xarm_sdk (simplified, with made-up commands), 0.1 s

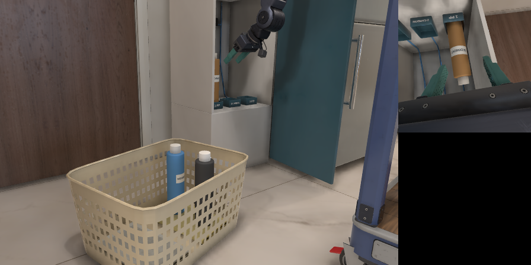R 920 16 523, 74 3 -67, -5 100 0, 68. Camera 60 1016 567, 70 -66 -26, -68 -73 1
arm.set_servo_cartesian([920.1, 16.4, 522.9, -179.8, 48.1, -177.2])
arm.set_gripper_position(526)

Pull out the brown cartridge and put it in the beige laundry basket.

arm.set_servo_cartesian([978.1, -2.1, 539.6, -180.0, 48.0, -178.7])
